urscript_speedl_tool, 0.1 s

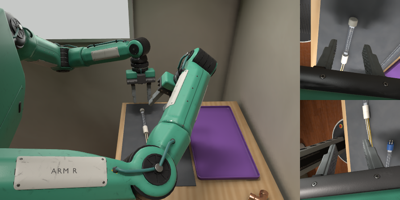R 26 518 705, -54 82 19, 84 53 11, 46. L -37 615 878, 4 97 -25, 99 0 14, 47. Camera 695, 0 58 82, 100 1 0

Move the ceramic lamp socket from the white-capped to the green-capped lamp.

speedl(in_tool([0.000, 0.000, 0.000, 0.00, 0.00, 0.00]), a=5) # right
rq_move(148) # right
speedl(in_tool([-0.008, 0.006, 0.009, -0.04, 0.06, 0.05]), a=5) # left
rq_move(147) # left
